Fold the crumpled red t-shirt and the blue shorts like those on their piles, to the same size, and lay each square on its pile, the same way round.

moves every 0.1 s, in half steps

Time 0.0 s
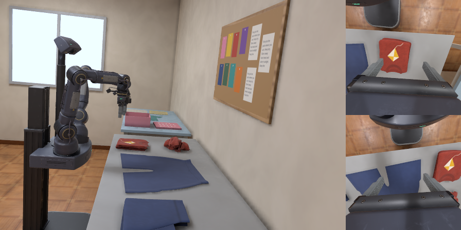C510 R424596706500600500488500599110e370534649 L413609803500600500488500599110e337536794

R498498499 L498498499
R498494499 L498494499
R498484499e500484500 L498484499e500484500
R498470499e500468500 L498468499e500468500
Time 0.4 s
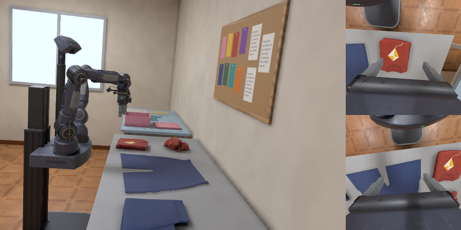C510 R424593706500600500488500599110e370533649 L413606803500600500488500599110e337535794

R498456499e500458500 L498454499e500458500
R497446497e500458500 L498446499e498458499
R496448499e500458500 L498450499e498458499
R497456500e500458500 L497456497e500458500
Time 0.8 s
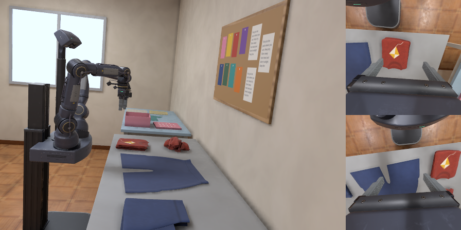C510 R424583706500600500488500599110e370525649 L413596803500600500488500599110e336526794

R498456499e500456500 L496456499e500456500
R498456499e500458500 L497456500e500458500
R498458499e500458500 L498458499e500458500
R498458499e500458500 L498458499e502458501
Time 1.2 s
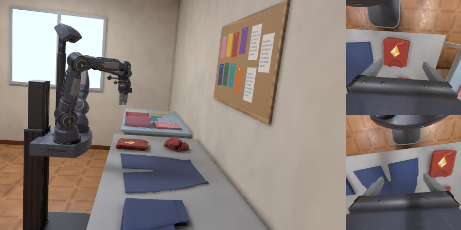C510 R424574706500600500488500599110e370515649 L413587803500600500488500599110e336517794

R498458499e500456500 L498456499e500456500
R497462497e500458500 L497462500e502458501
R497472497e500458500 L498472499e503458500
R498486499 L498486499
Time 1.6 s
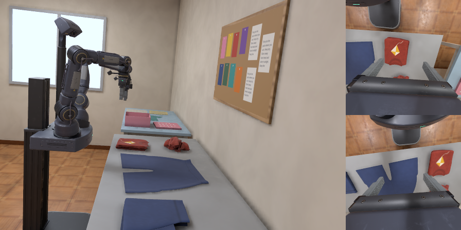C510 R424567706500600500488500599110e370506649 L413580803500600500488500599110e337508794

hold
hold
hold
hold
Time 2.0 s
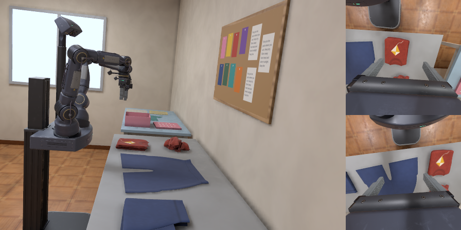C510 R424567706500600500488500599110e370506649 L413580803500600500488500599110e337507794

hold
B502505493
B507514481
B512526466
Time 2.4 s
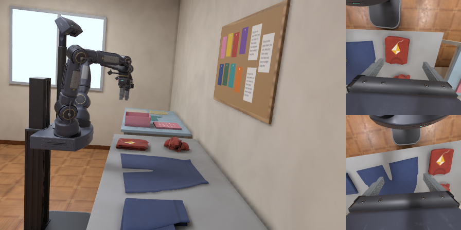C510 R425567705500600500491500600110e370506650 L417580803500600500492500600110e339507796

B518536452
B522545440
B525549433
B528553427
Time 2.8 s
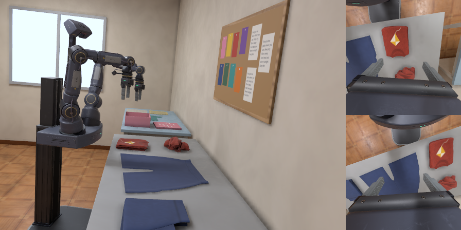C510 R430567709500600500509500600110e366506663 L440580807500600500510500600110e360507812

B529554425
B528554426
B525550432
B523546438
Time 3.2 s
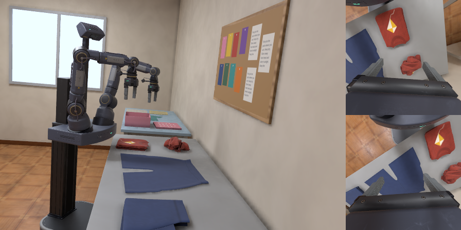C510 R437567712500600500530500595110e364506680 L468580805500600500530500595110e391507826

L496498499 B518536450
B514527463
B508517476
B503507491
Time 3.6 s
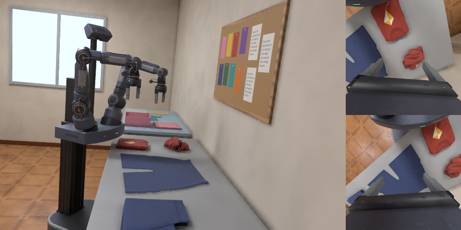C510 R440567712500600500539500592110e365506689 L480580802500600500539500592110e408507831

R494498500
hold
hold
L502500501
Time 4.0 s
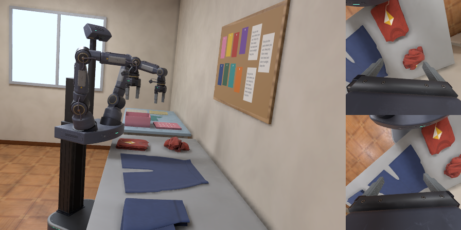C510 R440567712500600500539500592110e365506689 L479580802500600500539500592110e408507831

hold
hold
R495512503500498500497 L506510490500498500497
R495526506500496500493 L516522479500496497493
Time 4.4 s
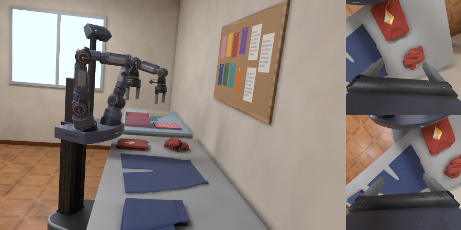C510 R440569712500600500538500592109e365506689 L480582800500600500538500592110e409507831

R494542510500494503500 L526536467500492497500
R492552512500492503494 L531542461500490494487
R490560515500490503500 L539550455500490494500
R488566516502488501494 L542556452498488493494
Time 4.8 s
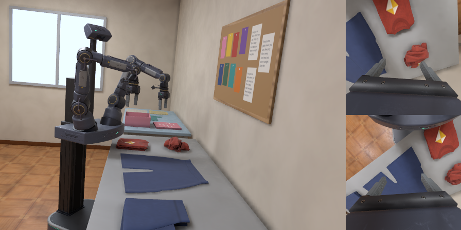C510 R438580715497600500532501595092e367506689 L488592792503600500532499595092e418508827

R488568516502488501500 L545558449498488493500
R488570516500488503494 L545560449499488492494
R488568516500490503500 L545560449501488493500
R488568516500490503494 L543558447500488494494
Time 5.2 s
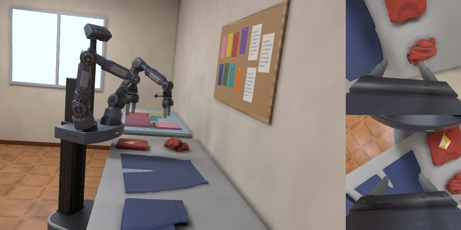C510 R437595718495600500524501597080e372506690 L498605781507600500523498597080e431511819

R488568516500488503500 L544558446498488493500
R490570518500488503494 L546558447498488493494
R490570518502488501500 L545558449498486493500
R488568516502490501494 L545558449498488493494
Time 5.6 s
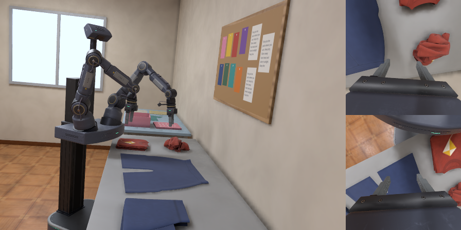C510 R435610722493600500516501599068e380508691 L508617770512599500513498599068e444517809

R488568516500490503500 L545558449499488492500
R490568518500488503494 L543558450499488492494
R490570518500488503500 L543560447500488494500
R488568516502488501494 L545558449500488494494
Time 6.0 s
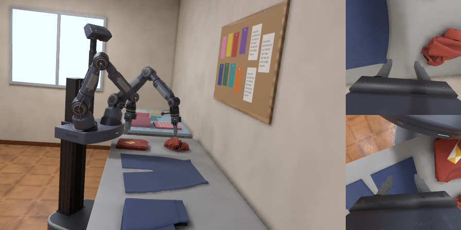C510 R433625726491600499508501600056e390511694 L517630759516599501505498600056e454526797

R488568516502490501500 L546558447498488493500
R488568516500490503494 L545558449498488493494
R490570518500488503500 L545560449498488493500
R490568518500488503494 L545558449499488492494
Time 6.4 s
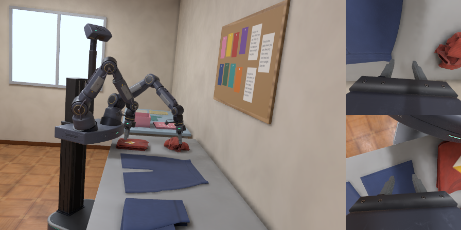C510 R431640729489599499499501600044e402517699 L527643748520598502495499600044e462538785

R488570516500488503500 L545558449499488492500
R490566515502490501495 L543556450500488494495
R491562516502490501500 L539552455500488494500
R491556516500490503500 L537548458500490494500
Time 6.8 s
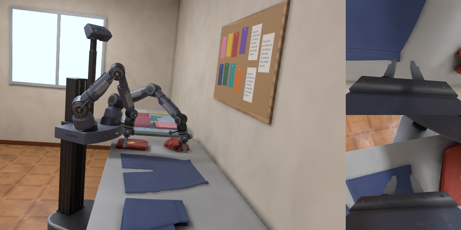C510 R430654733487599499491500600038e414525705 L537655737524597504486499599038e467555774

R492544512500492503500 L527536465500492494500
R493532508 L519528475498494496500
R496518505501498498500 L509512487
R497506500500498500497 L503502497498500499497
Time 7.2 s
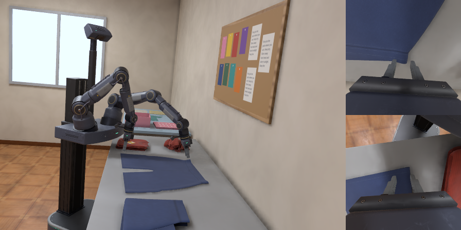C510 R429660734486599498488500599038e419530709 L540660733525597505483500599038e469565769

hold
R497498500
hold
hold
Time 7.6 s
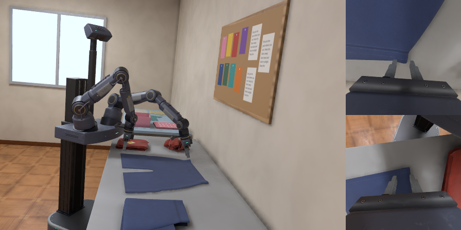C510 R429660734486599498488500599035e419530709 L540660733525597504483500599035e469565769

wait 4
R497498500
L497496500
hold
hold
hold
R497508500 L497508497
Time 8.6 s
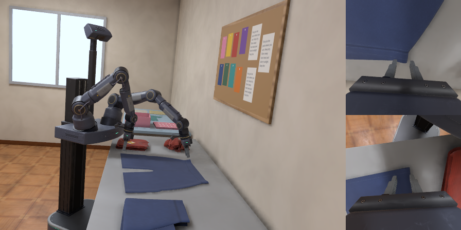C510 R429660734486599498488500599035e419530709 L540660733525597504483500599035e469564769

R497518500 L498518496
R498524499 L500522494
R498524499 L501520496
R498522499 L500520494
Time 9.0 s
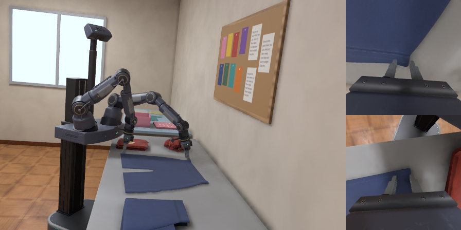C510 R429665734486599498488500599035e422533711 L541664732525597504483500599035e469569768

R498520499 L501518496
R500512500 L500512497
hold
hold
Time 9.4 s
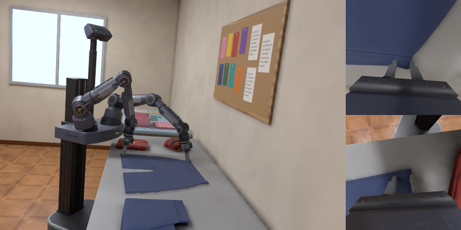C510 R429668734486599498488500599035e424535712 L541667731525597504483500599035e469572767

hold
R497500500 L497500500
R497502500 L497502500
R497504500 L499504502
R497504500 L499504502
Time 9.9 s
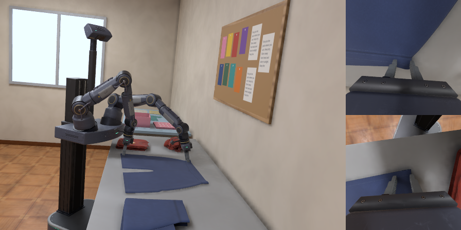C510 R428668734486599498488500599035e424536713 L541668731525597504483500599035e469572767

R497504500 L500504500
R497504500 L500504500
R497506500 L500504500
L499506502
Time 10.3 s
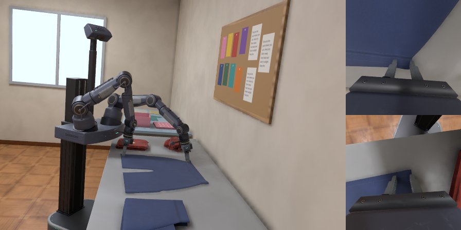C510 R428669734486599498488500599035e425537713 L542669731525597504483500599035e470573767

R498504499 L499506502
R497504500
R497504500
hold
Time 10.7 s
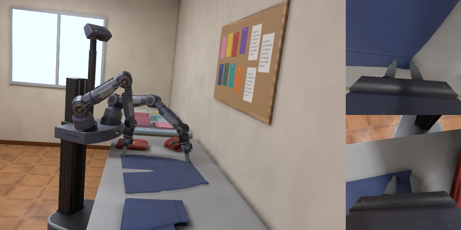C510 R428669734486599498488500599035e425537714 L542669731525597504483501599035e470574767

R497504497500500500497 L499504502503498500497
L498504499
R498502496500500500493 L500504497501500498493
R497502495 L500506497
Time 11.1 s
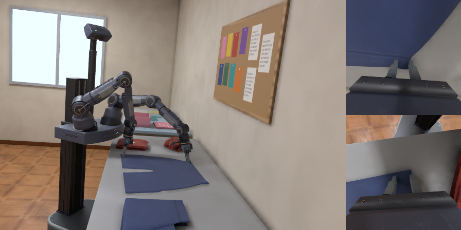C510 R428669733487599498488501599035e425537714 L542669730526597505483500598029e470575766

R497504495502500501490 L498504499500500500496
R497504495 L497504497
R497502495500502500494 L498506499500500500495
R497504495 L498506496
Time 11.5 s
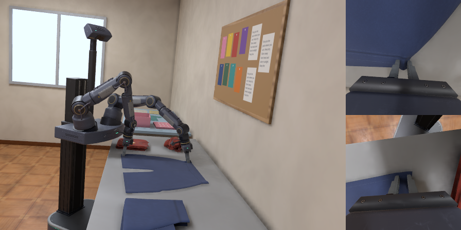C510 R429669732487599498488500599020e424537713 L542669730526597504483500599020e470575766

R498504496500500500496 L497504497502500501496
L498506496
R498502496500500500496 L498506496500500500495
R497502495
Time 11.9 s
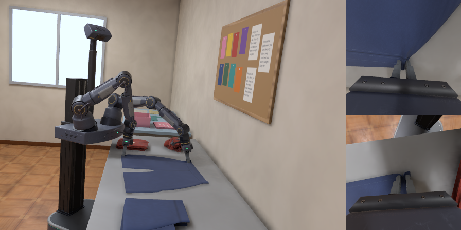C510 R429669732487599498488500599013e424537712 L542669729525597504483500598012e469576765

R497504495500500500494 L497504497500500500494
R497504495500500503494 L498504496500500500494
R497504495 L498506496500500500495
R498504493 L498506496500500500495
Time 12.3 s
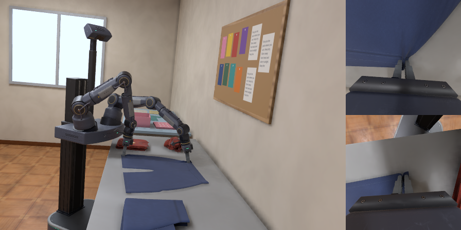C510 R429669731486599498488500599006e425537711 L542669728525597504483500598008e469577765

R497502495500500500500
L497504497
R497504497
hold
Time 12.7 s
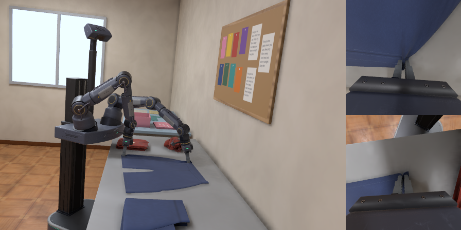C510 R429669730486599499488500599006e424537710 L542669728525597504483500598008e469577765

L497506500
hold
hold
L497504500
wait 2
R498496493 L497500497501502498500
R499486486503502500500 L498494493504502498500
R501476480506502500500 L499486489505504497500
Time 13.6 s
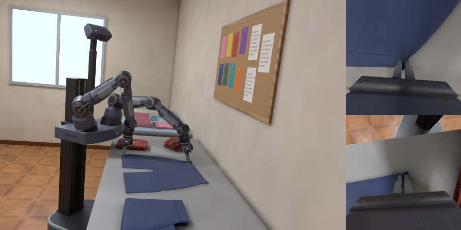C510 R429668729486599499488499599005e424536708 L542668727526596505483499599008e469578764

R503468479507504498500 L501478487505504497500
R504460474507504498500 L501472487505506497500
R505456473507504498500 L501470487507506495500
R508454470510504498500 L502468486507506495500
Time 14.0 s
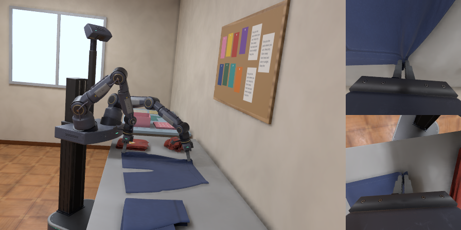C510 R430660724488599505491494599005e417530697 L543664724529595509487495599008e467577761

R505458470510504498500 L502468486508504497500
R505456470508504499500 L502470486508504497500
R506456471508502499500 L502470486508506497500
R507460474507502498500 L502472489505506497500
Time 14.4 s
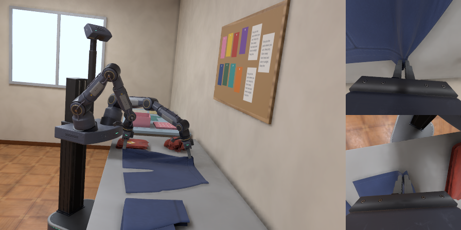C510 R432651717489599512493487599005e408526684 L544657721531594513490489599008e465578758

R505464476507504498500 L501474490505504497500
R503470481 L499480492505504497500
R502476486504502498500 L500486494
R501488493 L498492499501502498500
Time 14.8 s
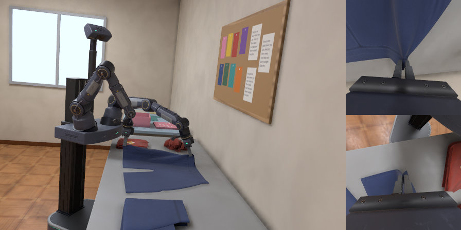C510 R433645713491598516495483598005e401523678 L544653719533593515493486599008e464580756

R498496499
hold
hold
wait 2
L497498503
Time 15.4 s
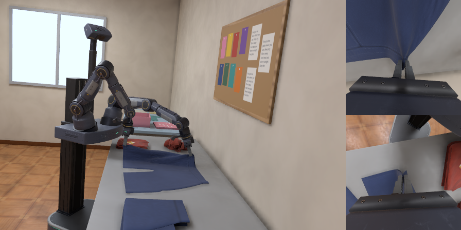C510 R433645713491598517495483598005e400523678 L544653719533593515493486599008e464580756

hold
hold
L497498503
B501498501
B502492504
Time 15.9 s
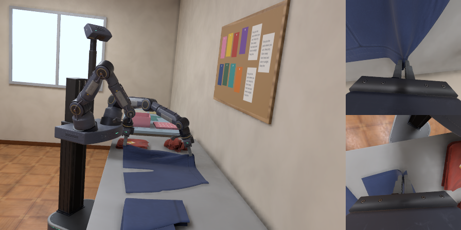C510 R433645713491598516495483598005e400523677 L544653719533593515493486599008e464579756

B505483508
B509473512
R498500496502500501500 B513464516
B515455521
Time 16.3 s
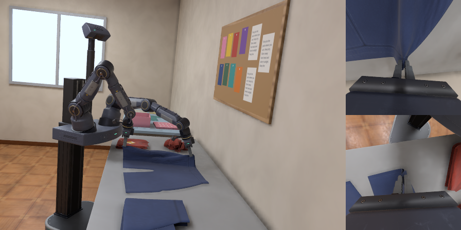C510 R434645704490598516492483598005e402523668 L545653714533593516490486599008e463580749

B518448524
B520443527
R497498500 B521439529
B523435531
